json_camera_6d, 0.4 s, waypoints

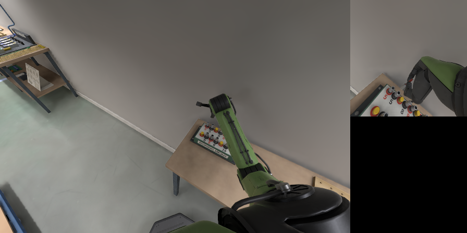R 209 -13 748, 3 60 80, 41 -74 54, 0, tips 17 37 106, 19 52 108, 7 44 68, -10 41 60. Base. Head -17 49. Camera 755, 0 -66 -75
{"arm": {"position": [0.209, -0.013, 0.748], "rotation": [-0.911, -0.308, 0.272, 0.410, -0.736, 0.538], "gripper": 0.000, "thumb": [0.017, 0.037, 0.106], "index": [0.019, 0.052, 0.108], "middle": [0.007, 0.044, 0.068], "ring": [-0.010, 0.041, 0.060]}, "base": [0.000, 0.000, 0.000], "head": [-0.300, 0.850]}

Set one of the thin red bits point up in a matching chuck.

{"arm": {"position": [0.207, -0.011, 0.777], "rotation": [-0.931, -0.280, 0.235, 0.364, -0.762, 0.535], "gripper": 0.001, "thumb": [0.018, 0.040, 0.105], "index": [0.019, 0.050, 0.106], "middle": [0.007, 0.044, 0.067], "ring": [-0.010, 0.041, 0.061]}, "base": [0.000, 0.000, 0.000], "head": [-0.297, 0.850]}
